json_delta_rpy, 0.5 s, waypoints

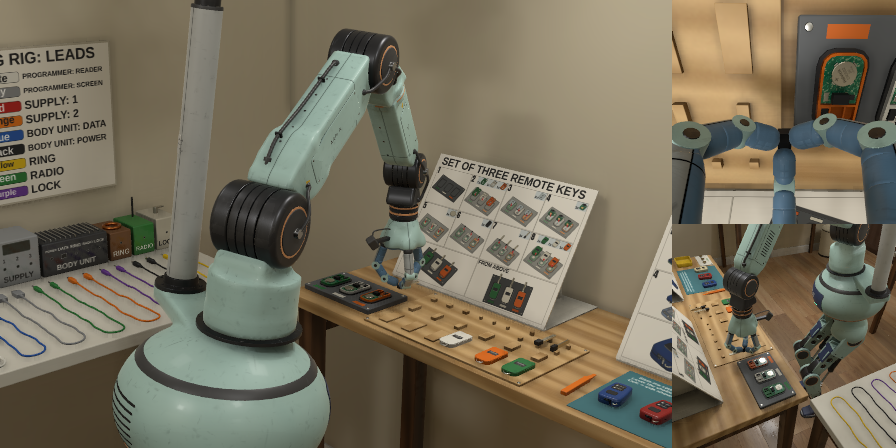R 415 343 42, 1 0 -100, 20 98 0, 11, tips 0 -13 132, 12 6 133, -12 7 133. Base. Camera -509 -1327 770, 40 87 -30, 91 -41 2

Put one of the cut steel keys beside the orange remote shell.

{"arm": {"position": {"x": -21.9, "y": 42.8, "z": -15.8}, "rotation": {"roll": 0.4, "pitch": 0.1, "yaw": 0.0}, "grip": 0.00, "thumb": {"thumb_x": 0.0, "thumb_y": 2.3, "thumb_z": -1.7}, "index": {"index_x": -4.1, "index_y": -1.7, "index_z": -2.7}, "middle": {"middle_x": 3.8, "middle_y": -1.9, "middle_z": -2.7}}, "base": {"forward": 0.0, "left": -0.1, "turn_left": 0.0}}
